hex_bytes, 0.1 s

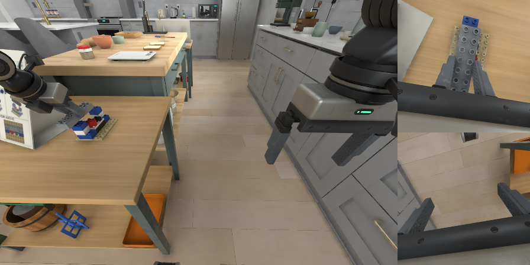R 186 193 161, 0 100 0, -100 0 3, 110. L -408 254 400, 1 86 50, 100 0 -2, 30. Base. Camera 354, 0 65 76, 100 0 0

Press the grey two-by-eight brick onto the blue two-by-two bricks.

8008008008008008000008578068348068007F5FFF800800800
